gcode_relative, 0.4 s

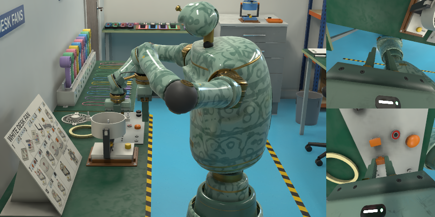R 423 -290 24, 1 0 -100, -99 16 -1, 23. L 367 184 242, -1 -1 -100, -18 -98 1, 26. Base. Camera 577 1683 807, -17 -93 -33, -98 17 1

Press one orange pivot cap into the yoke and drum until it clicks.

T1 G91 G1 X-0.5 Y0.3 Z37.5 A0.0 B0.0 C0.0 S0.0
